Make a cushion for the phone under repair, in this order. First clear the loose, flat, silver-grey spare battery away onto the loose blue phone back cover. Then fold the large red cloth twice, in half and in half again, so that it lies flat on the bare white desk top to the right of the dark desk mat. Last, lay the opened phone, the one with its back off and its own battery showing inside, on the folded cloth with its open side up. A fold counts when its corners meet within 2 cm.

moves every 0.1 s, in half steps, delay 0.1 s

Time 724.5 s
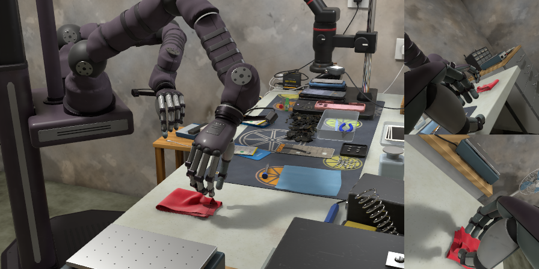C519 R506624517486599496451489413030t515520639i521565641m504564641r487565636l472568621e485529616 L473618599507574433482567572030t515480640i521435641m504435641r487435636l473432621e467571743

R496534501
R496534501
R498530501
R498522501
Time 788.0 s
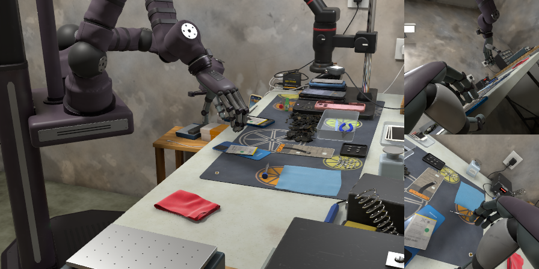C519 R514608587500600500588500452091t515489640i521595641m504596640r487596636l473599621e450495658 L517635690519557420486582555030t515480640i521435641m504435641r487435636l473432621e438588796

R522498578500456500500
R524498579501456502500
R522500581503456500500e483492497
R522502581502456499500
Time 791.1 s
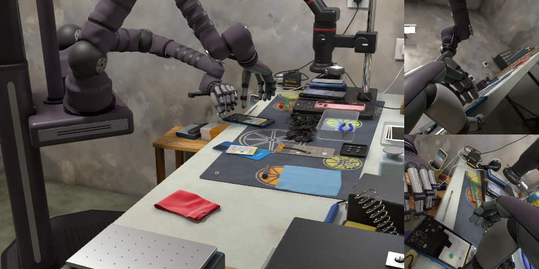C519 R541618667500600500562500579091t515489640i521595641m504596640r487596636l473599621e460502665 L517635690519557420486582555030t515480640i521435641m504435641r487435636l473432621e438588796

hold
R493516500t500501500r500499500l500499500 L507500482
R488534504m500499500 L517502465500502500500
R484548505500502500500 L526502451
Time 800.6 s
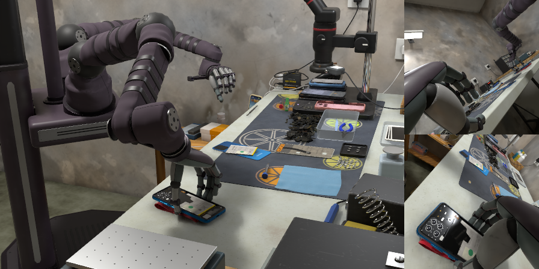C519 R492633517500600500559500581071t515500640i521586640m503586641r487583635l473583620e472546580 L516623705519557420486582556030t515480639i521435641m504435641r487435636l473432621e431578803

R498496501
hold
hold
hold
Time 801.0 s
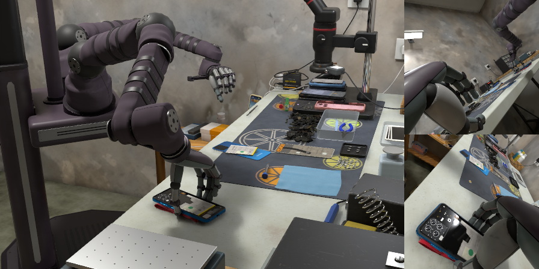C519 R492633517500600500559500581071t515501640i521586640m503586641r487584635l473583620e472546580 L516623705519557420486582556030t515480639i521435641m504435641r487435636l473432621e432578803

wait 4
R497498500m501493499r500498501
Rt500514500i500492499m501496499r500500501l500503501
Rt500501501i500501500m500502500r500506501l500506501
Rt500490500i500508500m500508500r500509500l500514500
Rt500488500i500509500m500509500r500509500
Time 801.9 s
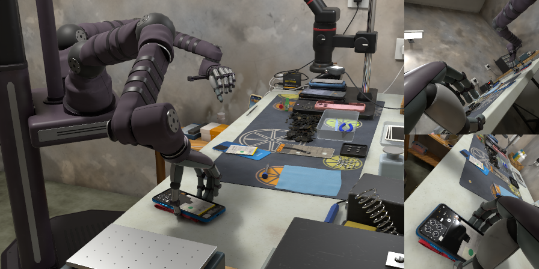C519 R492633517500600500559500581074t515499640i521588640m504588641r487588636l473588621e472546580 L516623705519557420486582556030t515480639i521435641m504435641r487435636l473432621e432578803

Rt500489499r500507500l500508499
Rt500496499m500502500l500503500
hold
hold
hold
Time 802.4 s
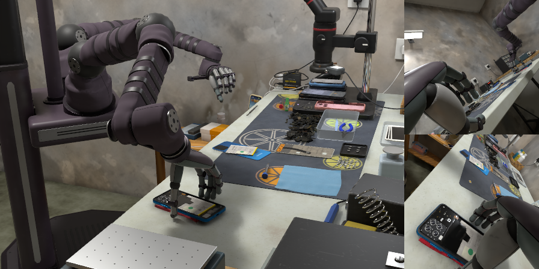C519 R492633517500600500559500581092t515488639i521596640m504596641r487596636l473599621e472546580 L516623705519557420486582556030t515480639i521435641m504435641r487435636l473432621e432578803

R498482501
R496462501
R489434495500502500500
R479418485502504499500
R460416470502510499500
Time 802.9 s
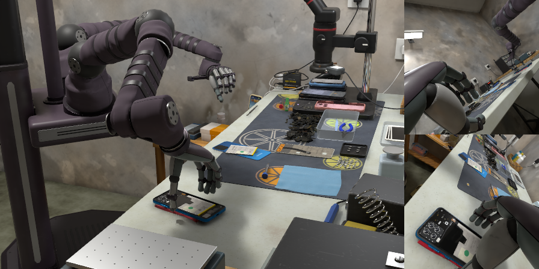C519 R491627517500600500559500581092t515488639i521596640m504596641r487596636l473599621e471543581 L516623705519557420486582556030t515480639i521435641m504435641r487435636l473432621e431578803

R440426455500512500500e450474470
R428440446500516500500e439480461
R427450444500516500500e434486457
R437462455500514500500e450498465
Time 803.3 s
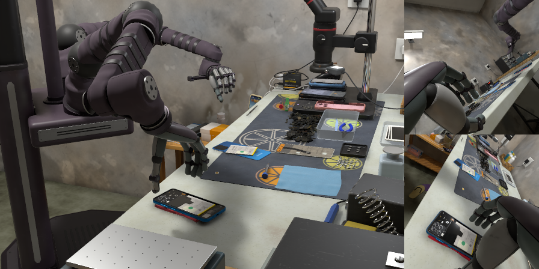C519 R482614510500600500565500576093t515488639i521596640m504596641r487596636l473599621e463538576 L516623705519557420486582556030t515480639i521435641m504435641r487435636l473432621e432578803

R454472467500510500500e465504473
R474484482e479504485
Re490502493
hold
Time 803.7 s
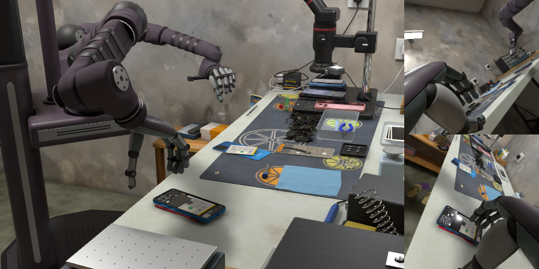C519 R473608503500600501570500571093t515488639i521596640m504596641r487596636l473599621e455538571 L516623705519557420486582556030t515480639i521435641m504435641r487435636l473432621e432578803

hold
hold
hold
hold
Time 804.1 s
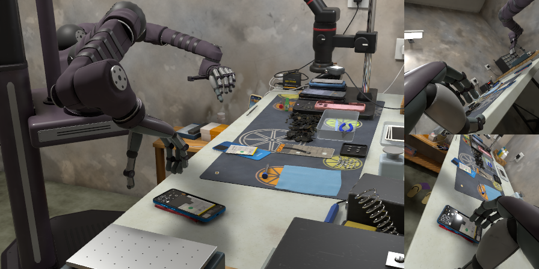C519 R473608502500600500570500571093t515488639i521596640m504596641r487596636l473599621e455538571 L516623705519557420486582556030t515480639i521435641m504435641r487435636l473432621e432578803

hold
hold
hold
hold
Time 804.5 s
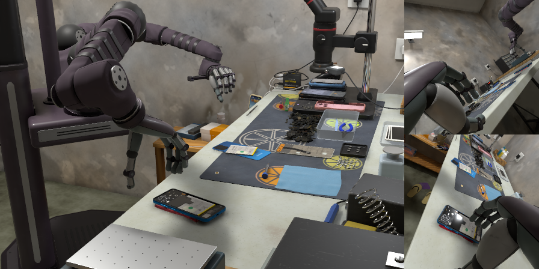C519 R473608502500600500570500571093t515488639i521596640m504596641r487596636l473599621e455538571 L516623705519557420486582556030t515480639i521435641m504435641r487435636l473432621e432578803

done
